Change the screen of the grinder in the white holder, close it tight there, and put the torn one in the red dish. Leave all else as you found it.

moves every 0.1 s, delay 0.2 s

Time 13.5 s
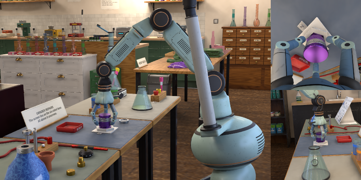C511 R461626706499600500475500403066t500459647i535520647m465520647e529508713

R500500499500558500500
R500500500500558500500
R500500501499558500500
R500500501499558500500
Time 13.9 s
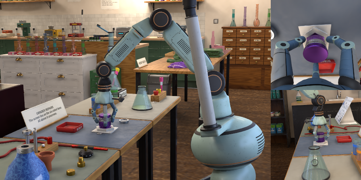C511 R461626706500600501409500458066t500459647i535520647m465520647e528508713

R500500500500558500500
R500500499500559500500
R500500500500556500500t500506500i495497500m505497500
R500500500500545500500i491495500m509495500
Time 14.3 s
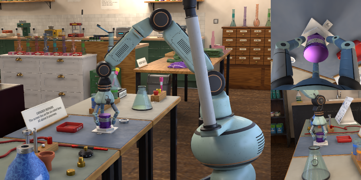C511 R461626706500600500410500544066t500459647i535520647m465520647e528508713

R500500500500531500500t500506500i495497500m504498500
R500500500500506500500t500506500i496498500m504498500
R500500500500481500500t500507498i492495497m509495497
R500500500500461500500t500520492i475485488m526485488
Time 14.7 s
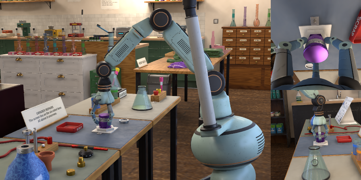C511 R461626706500600501437500578054t500465647i530517647m470518647e528508713

R500500500500448500500t500531485i462478477m538478476
R500499500500443500500t500532485i462478477m539477476
R500499500500444500500t500531485i463479477
R499499500500443500500t500530486m538477477
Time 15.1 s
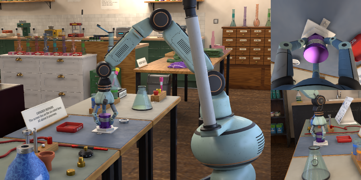C511 R461626706500600500402500518049t500468646i528516646m471517646e528508713

R499499500500443500500i464479478m537478477
R500499500500444500500
R500499500500443501500
R500500500500442501500
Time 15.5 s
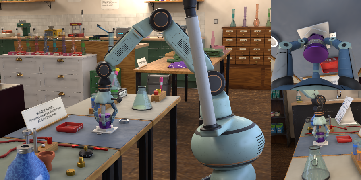C511 R461626706500600500422500438049t500468646i528516646m471517646e528508713

R499499500500444500500
R499499500501444500500
R500499500500443501500
R500499499500444501500
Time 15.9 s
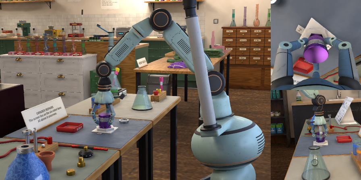C511 R461626706500600500498500400049t500468646i528516646m472518646e528508713

R500499499500443500500
R500499499500444500500
R500499499500445500500i464481478
R500498499500454501500
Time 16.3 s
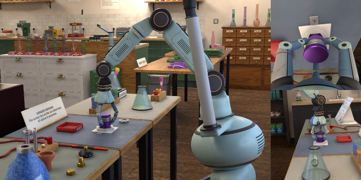C511 R461626706500600500574500433049t500468646i528516646m472518646e528508713

R500498500500468501500
R500497500500483500500
R500497500
R500498500
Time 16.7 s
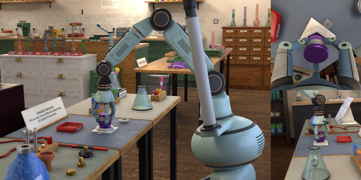C511 R461625706500600500597500478049t500468646i528517646m471518646e529507713

hold
hold
R501494500
R501489500
R500487500
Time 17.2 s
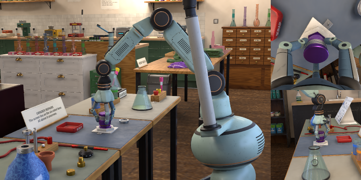C511 R461624706500600500597500478049t500468646i528517646m471518646e530507713

R499489499
R500493490
R499498479
R499500466
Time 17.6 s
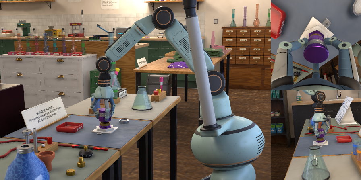C511 R461620705500600500597500478049t500468646i528517646m471518646e532505713

R499500457
R499499455
R499500458
R499506467
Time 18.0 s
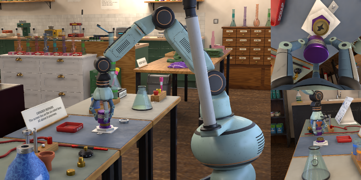C511 R461619689500600500597500478049t500468646i528517646m471518646e530506706

R499512476
R499519488
R500524497
R500522500
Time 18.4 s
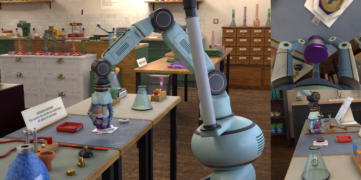C511 R461623676500600500597500478049t500468646i528517646m471518646e526509701

R500517500t500523491i471485486m529481485
R500511500t500508498i489494497m511493497
R500506501t500499500i501500500m499501500
R500502501t500497500i503501500m498502500
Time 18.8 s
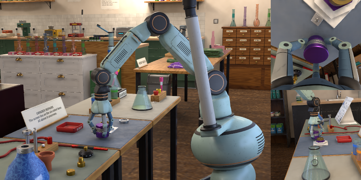C511 R461632676500600500597500478050t500468646i528517646m471517646e523513700

Rt500496500i504502500m497502500
Rt500492500i507504500m494503500
hold
Rt500496500i504502500m497501500
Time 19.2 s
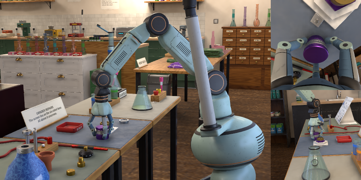C511 R460633676500600500597500478058t500463646i531519646m468519646e522513700

hold
R500499500
R500491500
R500482500
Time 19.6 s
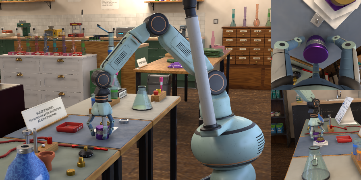C511 R460633676500600500597500478068t500458646i536521646m464521646e522513700

R500474500
R500469500t500504500i497498500m503498500
R500473499t500508499i490494498m511494498
R501481501t500503500i498498500m502499500
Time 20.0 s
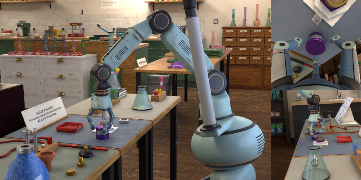C511 R460622676500600500597500478067t500459646i535521646m464521646e527508701

R500490510t500511497i486492496m514492496
R500497522t500498501i503502501m497502501
R501500534
R501501542
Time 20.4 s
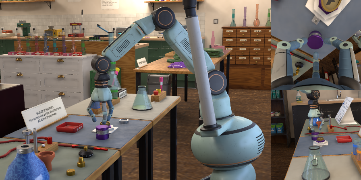C511 R461617681500600500597500478046t500468645i526515644m474515645e530506704

R501505544
R501509542
R501510533m499500500
R501507522
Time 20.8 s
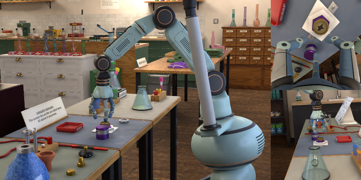C511 R461619699500600499597500478060t500462647i533519646m468519647e531505711

R500503512
R500501505
R500501502
hold
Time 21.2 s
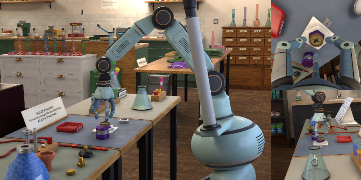C511 R461621706500600500597500478060t500462647i533519646m467519647e531506713

R500500500
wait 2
R500508500
R500516500t500507500i496497500m505497500
R500515500t500502500i499499500m502499500
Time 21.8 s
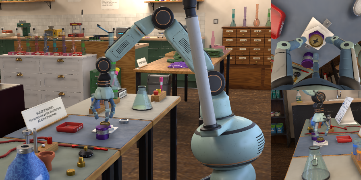C511 R461621706500600500597500478060t500462647i533519646m467519647e530506713

R500509500t500507498i492495498m508495498
R501504500t500506499i496498500m504498500
Rt500505500
R500500500t500498501i501501501m499500501
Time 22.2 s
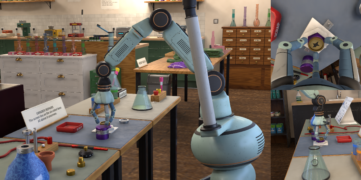C511 R461627706500600500597500478049t500468646i528516645m472516646e528508713

Rt500503499i494496498m507496498
Rt500510496i487492495m514492494
Rt500515495i482489493m518490492
R500499500i483491493
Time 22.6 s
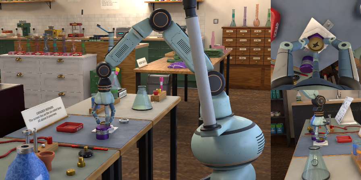C511 R461627706500600500597500478044t500470646i526515646m475514646e528508713

R500494500
R498489500
R490487501500502500500i483490493
R479489502500505500500
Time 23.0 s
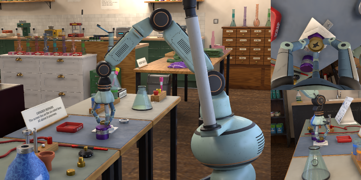C511 R461625706500600500597500478042t500471646i526515645m475514645e529507713

R467494504500509500500
R457498505500511500500
R451500505500512500500
R449501505500513500500
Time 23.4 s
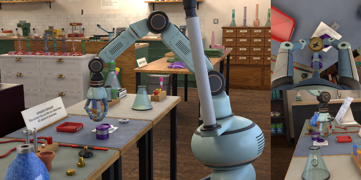C511 R448621708500600500594500466042t500471646i526515645m475514645e522513713

R453504505500512500500
R457506505500511501500
R467506504500509501500
R478504502500507501500
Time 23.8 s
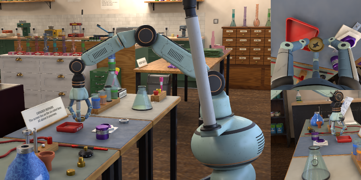C511 R427623710501600500586499449042t500471646i526515645m475514645e508530712

R488502501
R494500501500501501500
hold
hold
